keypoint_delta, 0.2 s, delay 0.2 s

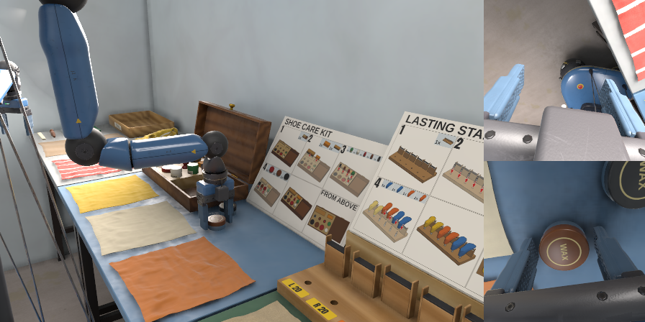R -74 529 1072, 0 100 0, 84 0 54, 68. L -845 381 1534, 0 100 0, 98 0 -21, 94. Base. Camera 548, 0 31 95, 100 0 0

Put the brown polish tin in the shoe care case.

R500500499509499507491499495 B500500500
